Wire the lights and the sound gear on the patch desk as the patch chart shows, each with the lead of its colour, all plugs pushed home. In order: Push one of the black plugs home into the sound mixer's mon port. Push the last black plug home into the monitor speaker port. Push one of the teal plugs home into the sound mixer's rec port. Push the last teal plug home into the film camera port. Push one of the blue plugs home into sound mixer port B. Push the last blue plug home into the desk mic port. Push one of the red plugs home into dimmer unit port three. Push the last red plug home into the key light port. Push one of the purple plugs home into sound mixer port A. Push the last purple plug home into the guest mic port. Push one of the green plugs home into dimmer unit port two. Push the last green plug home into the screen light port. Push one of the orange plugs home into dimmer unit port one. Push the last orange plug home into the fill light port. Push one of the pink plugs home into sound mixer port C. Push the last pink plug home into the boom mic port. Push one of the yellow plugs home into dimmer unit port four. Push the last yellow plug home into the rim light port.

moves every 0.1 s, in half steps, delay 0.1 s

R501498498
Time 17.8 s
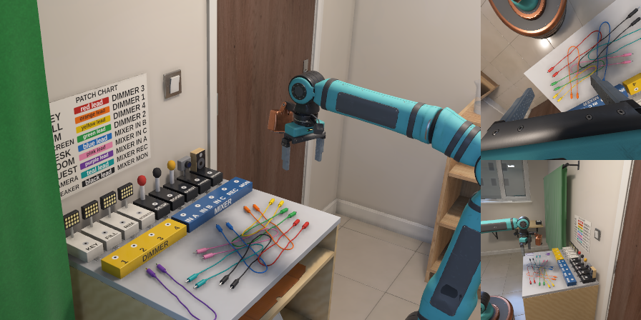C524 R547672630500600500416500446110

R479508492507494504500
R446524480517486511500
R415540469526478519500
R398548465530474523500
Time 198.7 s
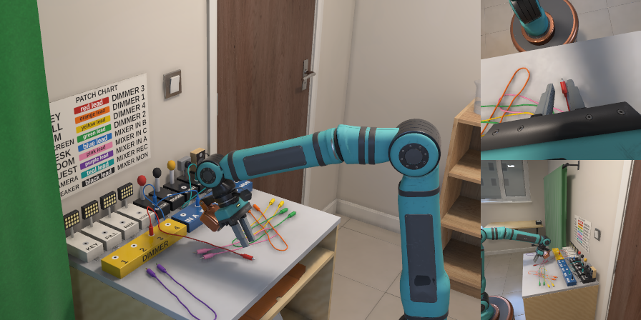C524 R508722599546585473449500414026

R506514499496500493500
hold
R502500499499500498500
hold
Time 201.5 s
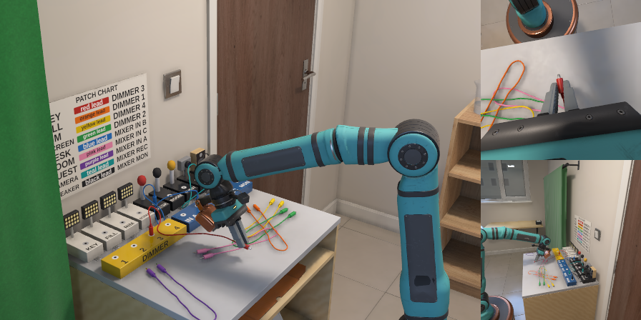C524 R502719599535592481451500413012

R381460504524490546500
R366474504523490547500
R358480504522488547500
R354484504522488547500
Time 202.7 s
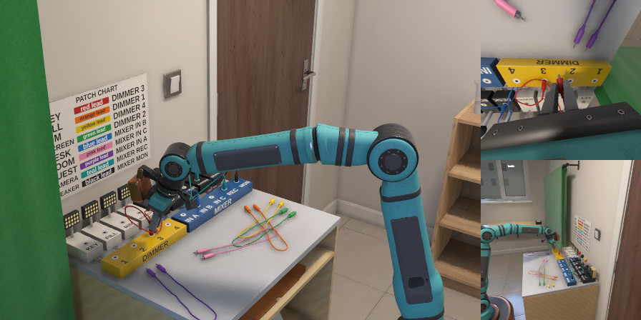C524 R434710602461591513470500405012

R353484505514486550500
R351484505513486550500
R352488504513486553500
R356496504511488551500
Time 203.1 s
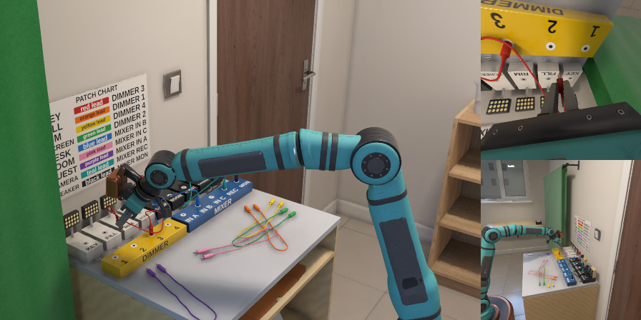C524 R410708603437576515477500403012

R373514504509488545500
R398534504508492537500
R435546503505494525500
R466548502
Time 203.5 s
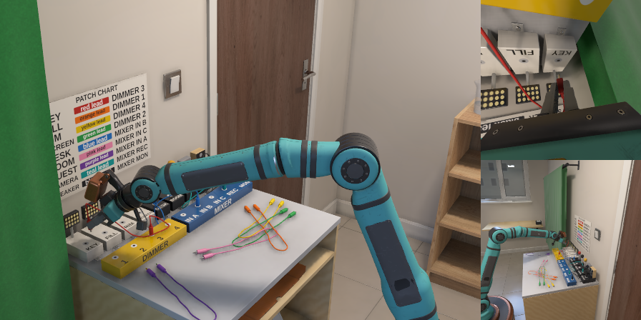C524 R391711603422561515482500402012

R488536500
R498524500
R502512500
hold
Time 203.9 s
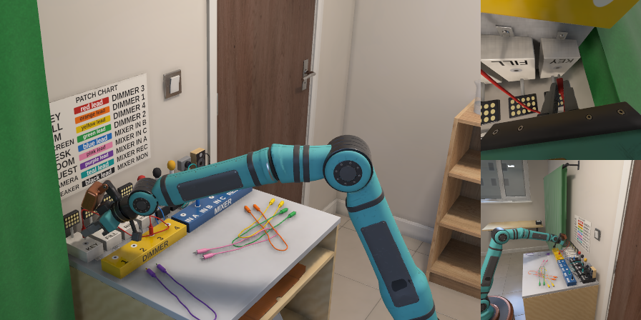C524 R390717603420558514483500402012

hold
R502498500
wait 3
R502502500501500504500
R504508499
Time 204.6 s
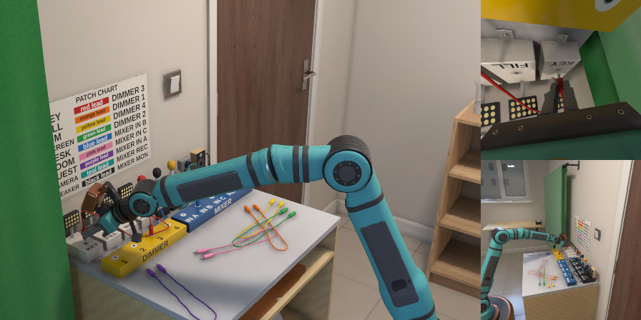C524 R390717603420558514483500402012

R504510499501500504500
R504510499
R502508500
R502508500
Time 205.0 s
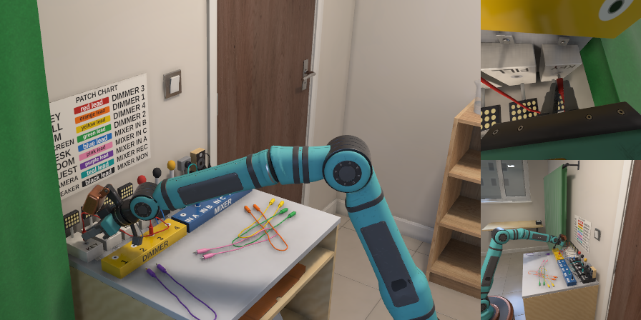C524 R390719603419557515483500402012

R502506500
R502504500
hold
hold
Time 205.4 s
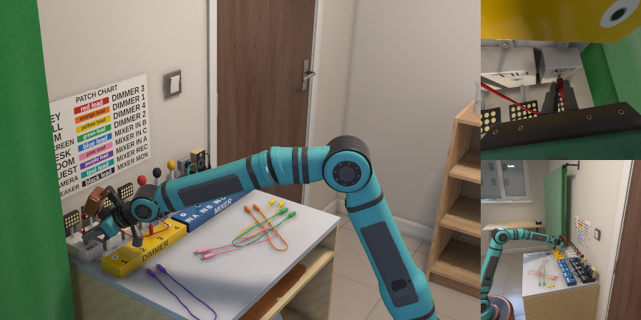C524 R390720603419556514483500402012

R502508500
R502514500
R502522500
R502526500
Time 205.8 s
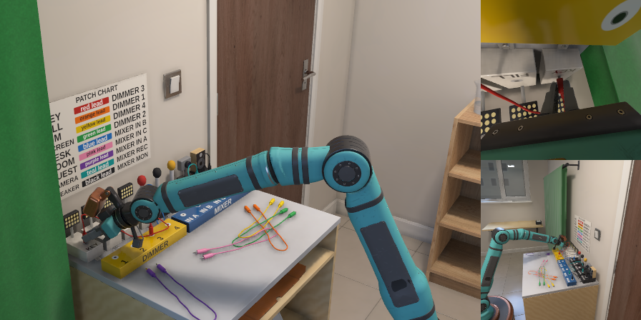C524 R390721603418556515483500402012

hold
R502520500
R502516500
hold
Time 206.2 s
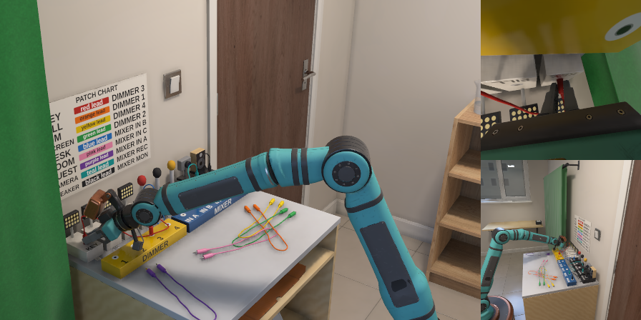C524 R390722603418555515483500402012

hold
hold
R502504500
R502496500
hold
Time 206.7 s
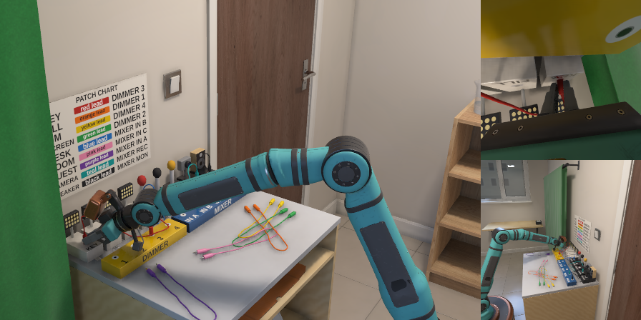C524 R390722603418556515483500402012

hold
hold
R502496500500500500514
hold
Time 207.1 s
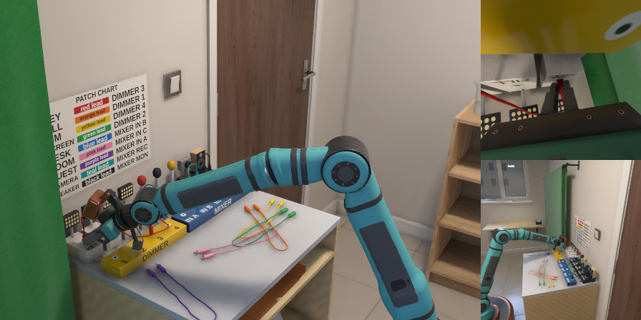C524 R390722603419557514483500402024

hold
hold
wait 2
R530460495499500496500
R555424490499500492500
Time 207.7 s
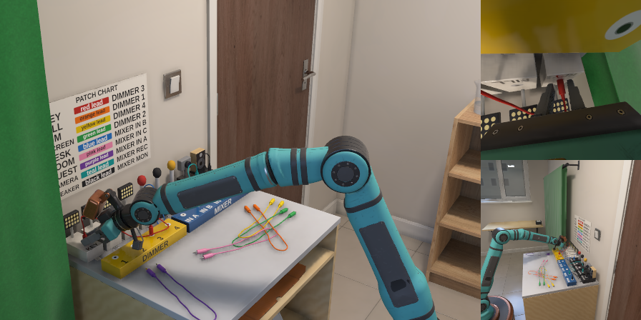C524 R390722603419557514483500402026

R574390485497504482500
R580386480495508470500
R590406471491512461500
R607428465489518455500
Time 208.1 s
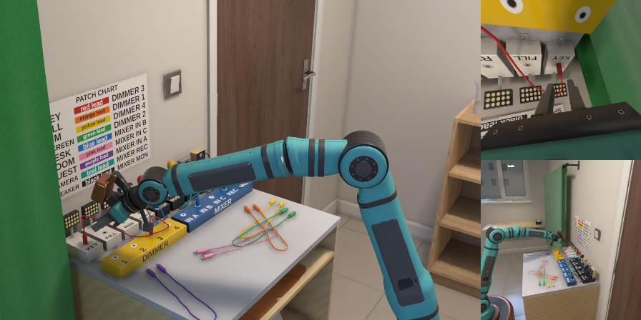C524 R402706600428567515480500402026

R626446457489522455500
R635456454487524454500
R638462453486524454500
R639464454484524455500
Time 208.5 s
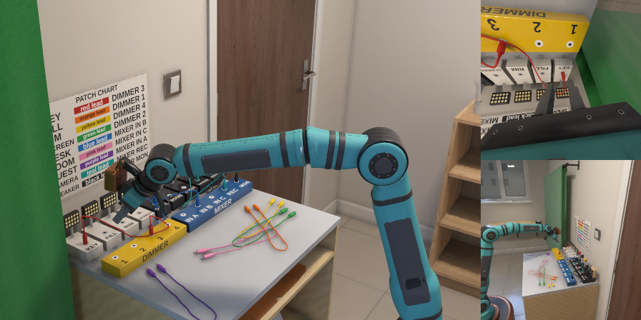C524 R419699594445582517469500405026

R640464452483524455500
R640464451481524456500
R640464452480524456500
R637464453478524457500
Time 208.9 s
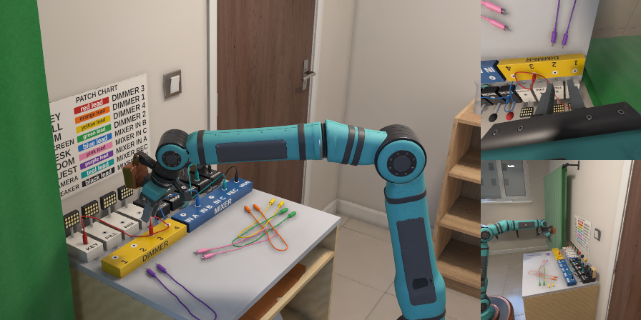C524 R444693586471595514456499410026

R628468456479522461500
R611470461482520467500
R589476469485516474500
R565482476487512480500
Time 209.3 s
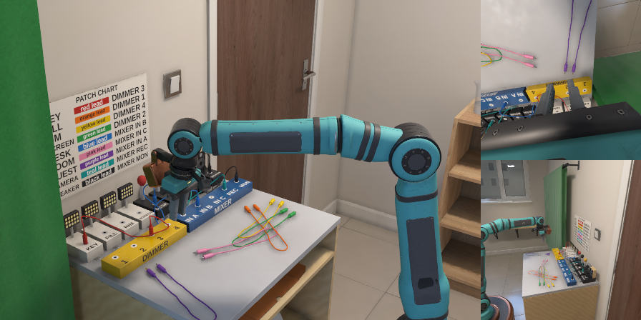C524 R462688580490599506445500416026

R542488484491508487500
R526494492
hold
hold
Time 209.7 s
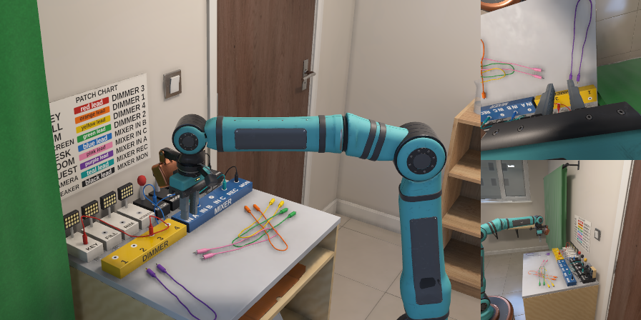C524 R468687578496600502443500418026

hold
hold
R502500499499492498500
R500504500498482497500
R496508501498468494500
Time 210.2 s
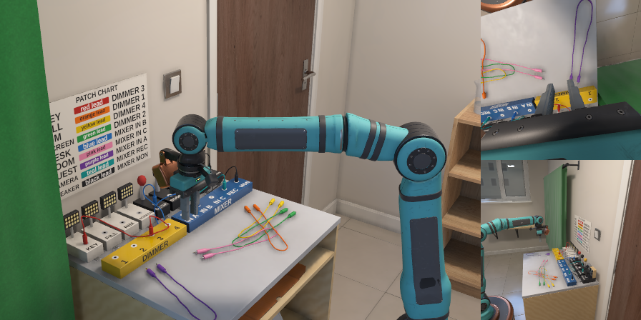C524 R468687578497600502445500416026

R493512504497458492500
R493514504497454490500
R493516504495452491500
R493516503496452491500
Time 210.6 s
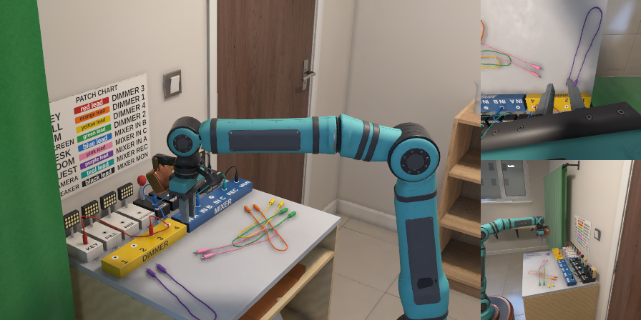C524 R466690578502600500467500406026

R491516503497450491500
R493516504497450490500
R493516504498450490500
R493516505501450492500
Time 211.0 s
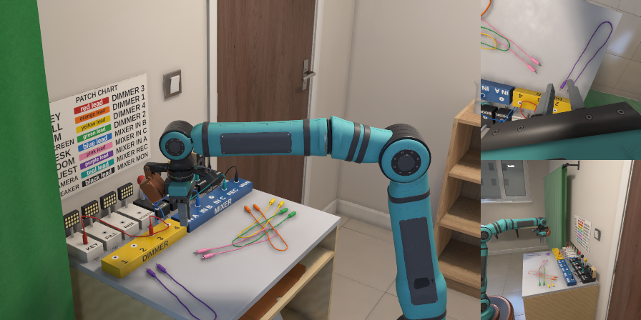C524 R465692579506600499491500400026

R490516505502450492500
R490514504502450490500
R490514503501450490500
R489516504502452490500
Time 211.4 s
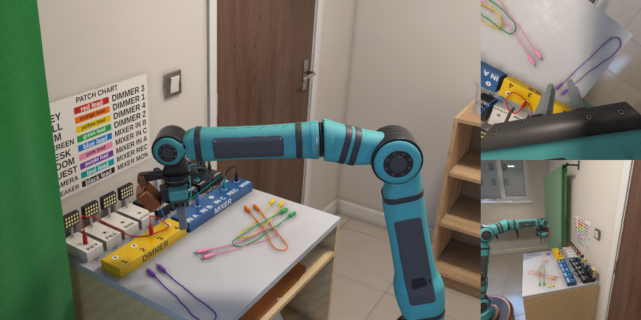C524 R462696580512599503522500402026

R491516504502452490500
R493516504505452491500
R492514504505450491500
R489516504506450492500
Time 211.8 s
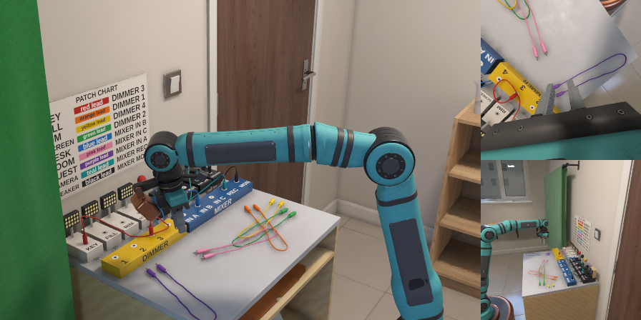C524 R461699581516598508548500412026

R489516503506450494500
R490516505506450494500
R489514504506450495500
R490514505507450492500
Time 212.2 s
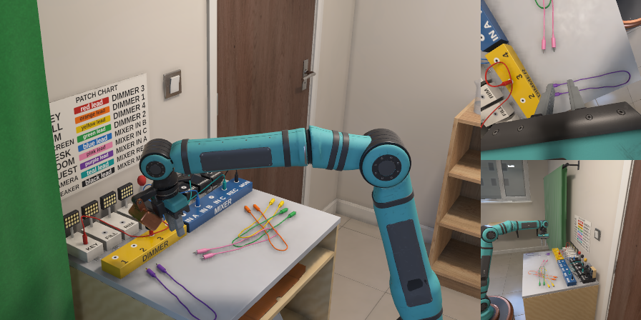C524 R458702581516597516570500429026

R489516503507452493500
R489516502508452493500
R490516503509450496500
R489514502509450496500
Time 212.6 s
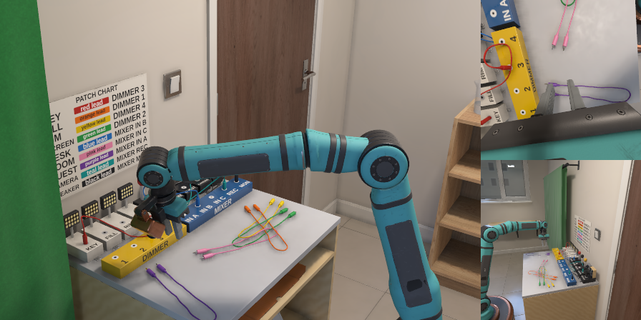C524 R456705582514596524587499451026

R489514504510450497500
R488514503510450498500
R488516503510450498500
R490516501510450499500
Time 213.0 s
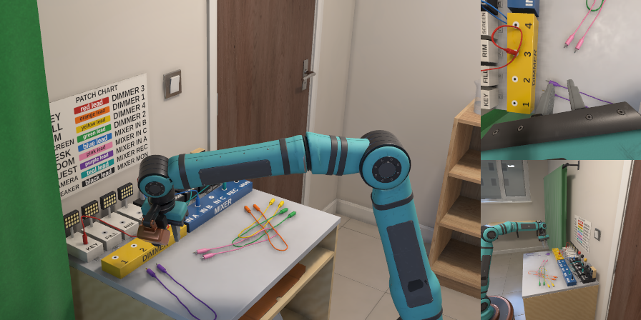C524 R454708583508594532597500477026

R488514503510452500500
R488516502508452501500
R488514503508450501500
R488516502510450502500
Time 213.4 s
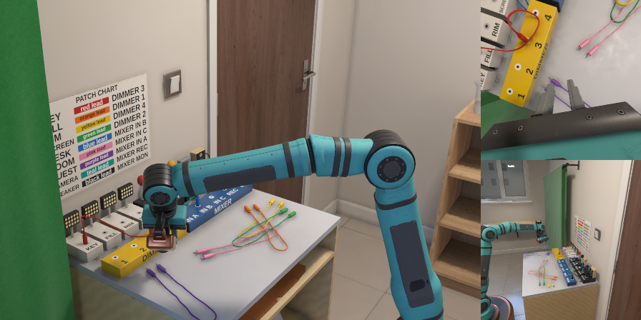C524 R452710583500593538600500500026

R488514502510450502500
R488516501510450503500
R488516500509450504500
R490518499509450504500
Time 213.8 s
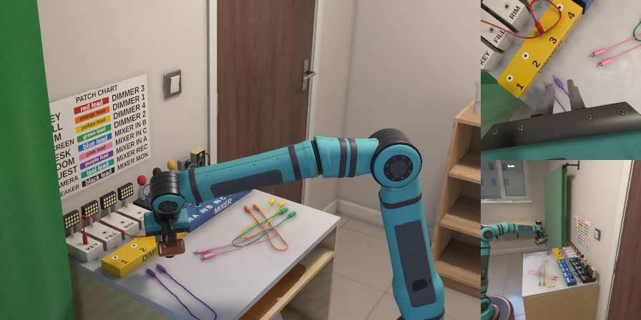C524 R450713584488591541596500528026

R489522501511452506500
R491532501510456506500
R493540501512464508500
R496546500512474507500
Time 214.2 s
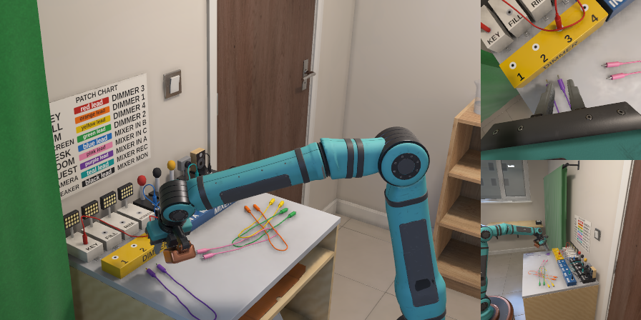C524 R447719584474587541584500554026

R498544499512486508500
R501532498
R503518500
hold
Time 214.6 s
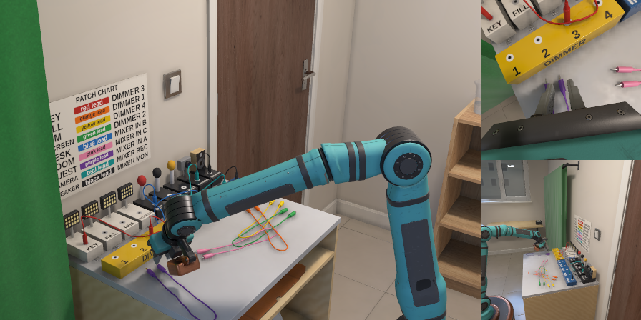C524 R447725584468584544581499559026

R503500500
hold
hold
R500510500502494501500
R499524502502490501500
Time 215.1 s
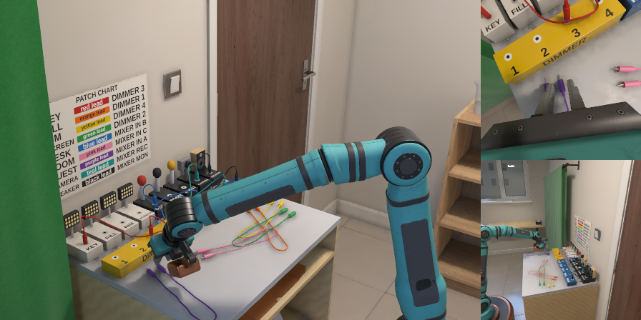C524 R447726584468584544580500559026

R499536502
R500536500
R503528500
R503516500
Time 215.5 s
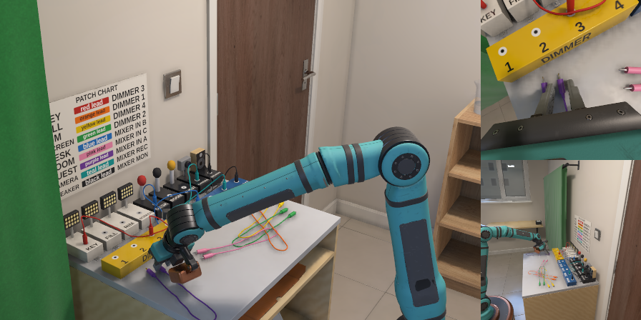C524 R446732584466584543578499563026

R503506500
hold
hold
hold
R503498500499500502474
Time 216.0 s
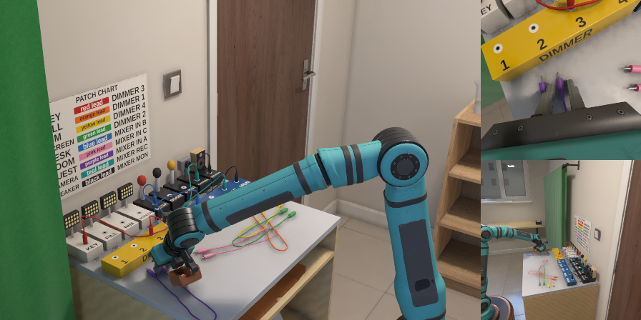C524 R447733584466584543578499563026

hold
hold
hold
hold
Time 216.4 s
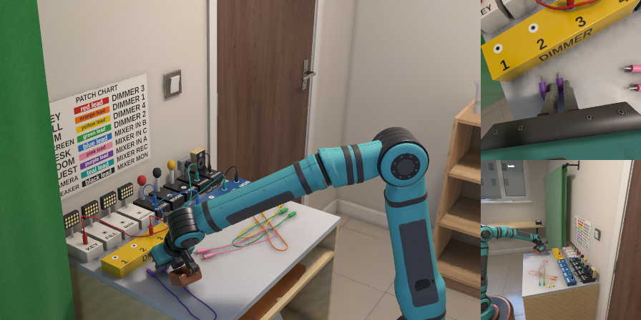C524 R447733584466584543578500563011

hold
R501474498494500495500
R502448501488502490500
R502420507478508482500
R504408514471516479500
R506422522470526479500
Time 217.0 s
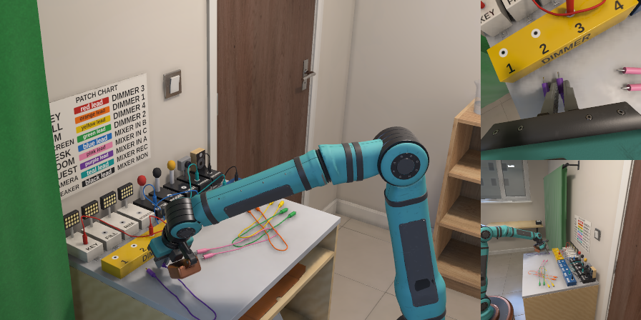C524 R447725584471588537579500561012

R508444529472534481500
R509468533474540485500
R510482537477542488500
R509488537478544490500
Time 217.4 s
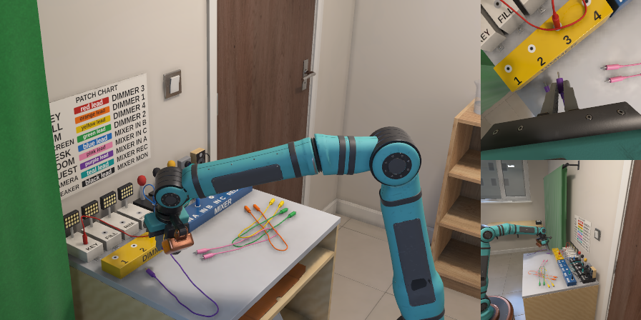C524 R447717588485595527588500548012

R511492538479544492500
R509494536479546494500
R509494537478546495500
R509492535476544496500
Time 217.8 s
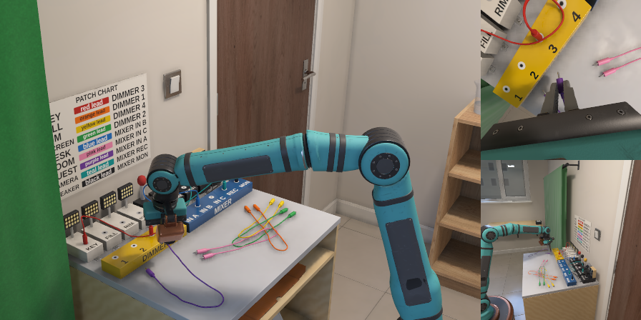C524 R449716594495598517597500525012

R509492536476544498500
R509492537476544499500
R510494537476544500500
R510494536478544502500
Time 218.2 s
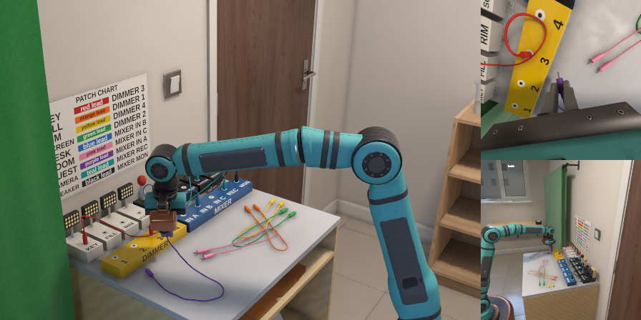C524 R450715601500600503600500497012

R510492535478544503500
R508492535479546507500
R509492535477546508500
R509492537478544510500
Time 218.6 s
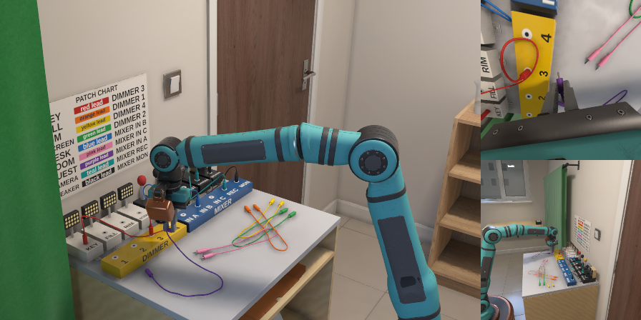C524 R451715607497600491596500472012

R510492537478544509500
R510492535478544511500
R508494536479544512500
R508494535481544515500
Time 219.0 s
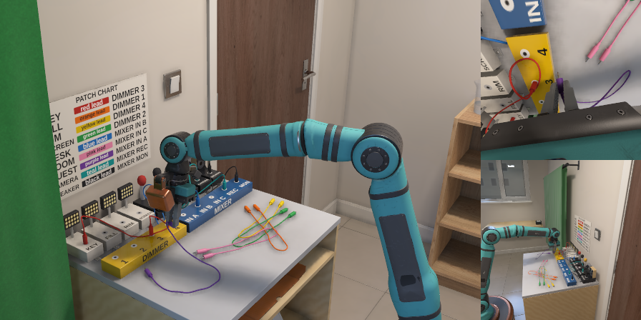C524 R452714613488597480586500449012

R508492535484544515500
R510492535484546516500
R509490536484546515500
R509492536484546518500
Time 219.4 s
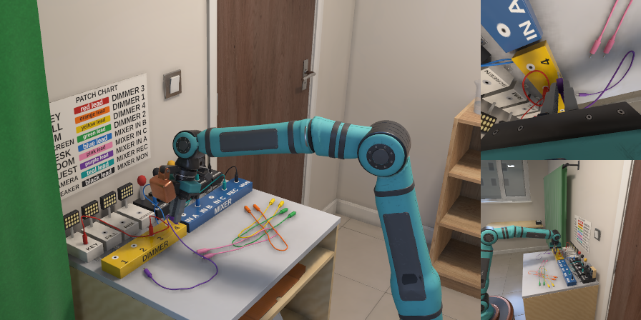C524 R453713618477594476573500432012

R507492537485544519500
R508492535488544521500
R507492535489544522500
R509492534490544522500
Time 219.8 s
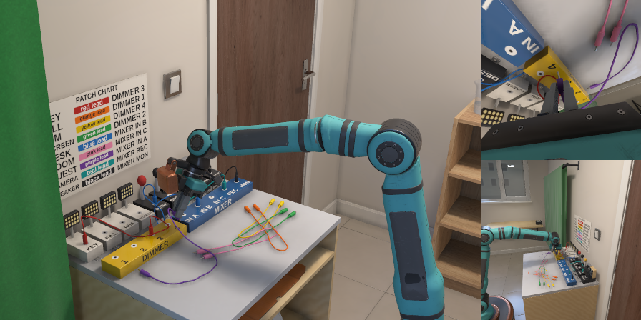C524 R454713624460588476551500414012

R507490536492546523500
R507492537493546523500
R507492535495546524500
R508492534496544524500
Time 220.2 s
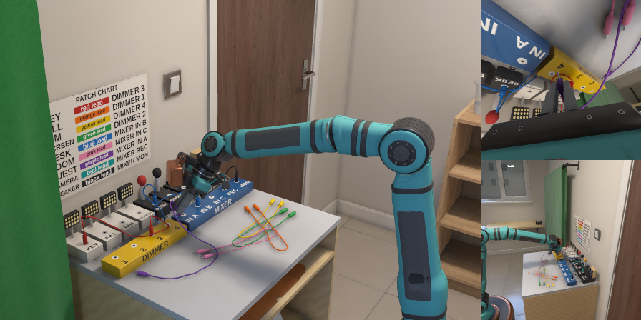C524 R454712629446582482531500405012

R508492535496544524500
R507492536497544524500
R505492537499546524500
R508492537502546524500
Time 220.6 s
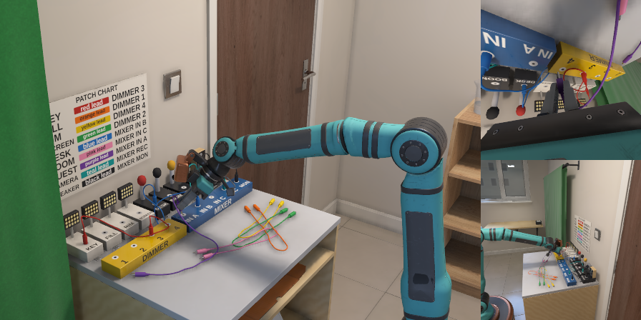C524 R455711636432573497504500400012

R508492536504546524500
R506492536505544524500
R507496537507544521500
R506502533506542519500
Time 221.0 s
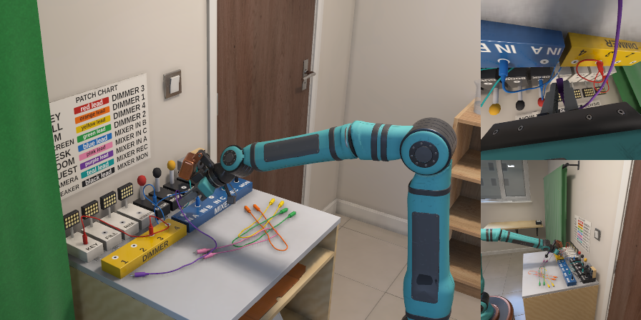C524 R456710642425563517479500402012

R505510528507536519500
R504520520505526515500
R502528512504516511500
R502526506
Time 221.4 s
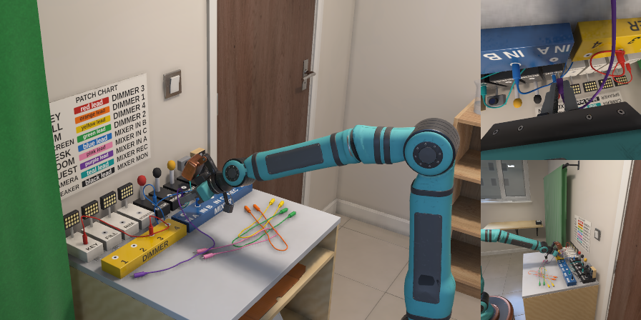C524 R456713646424555533460500408012

R503520501501504502500
hold
hold
R502498499
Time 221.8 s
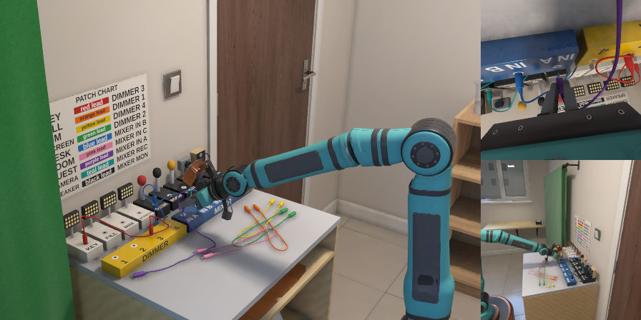C524 R456716647424554535458500409012

hold
hold
hold
R504504498
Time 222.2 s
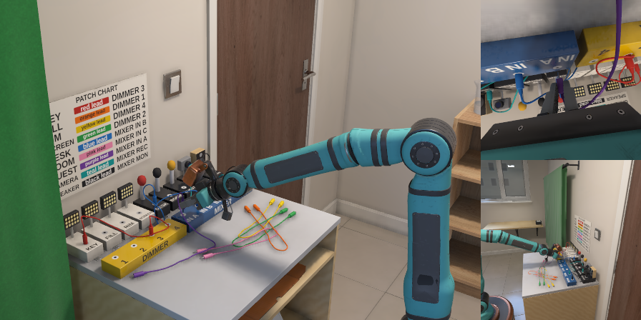C524 R456716647424554535458500409012

R504510498501500502500
R504512498
R502510499
R501508497
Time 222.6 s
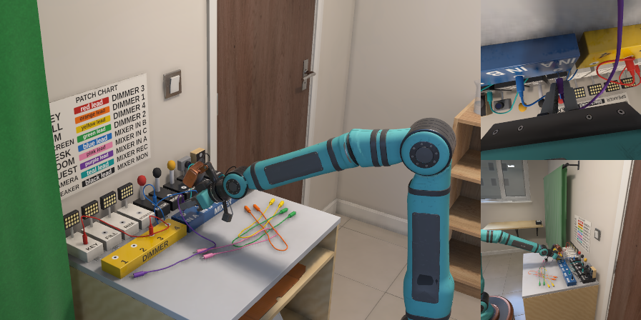C524 R456718647424554535458500409012

R501508497
hold
hold
hold
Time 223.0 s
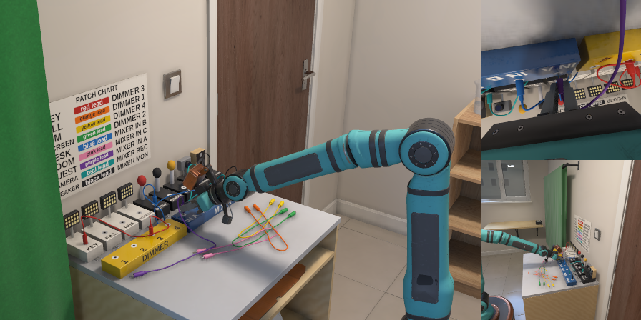C524 R456719647423553535458500409012

R502512499
R502522499
R502528499
R502528499
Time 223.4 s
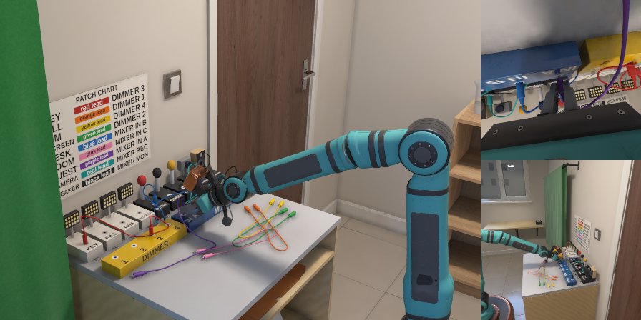C524 R456721647423553536458500409012

R502526499
R502522499
hold
hold
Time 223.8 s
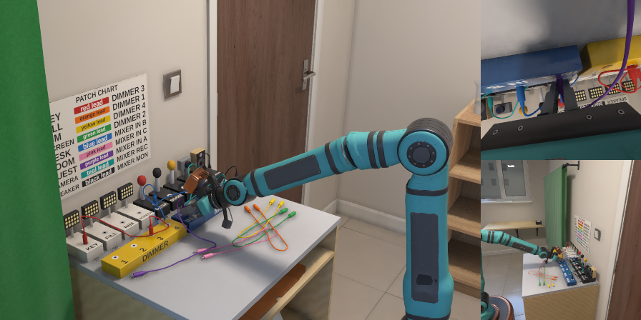C524 R456722647422552536458500409012

hold
hold
R502508499
R502498499
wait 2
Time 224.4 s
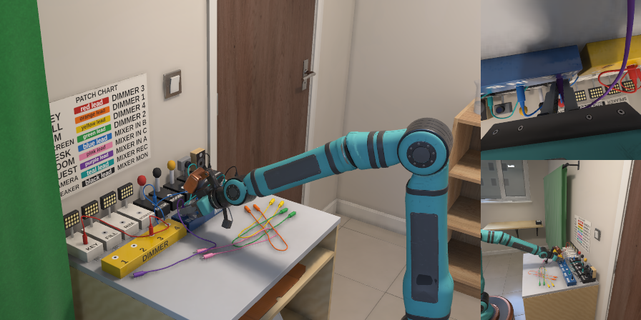C524 R456722647423552536458500409012

hold
R502498499500500500514
hold
hold
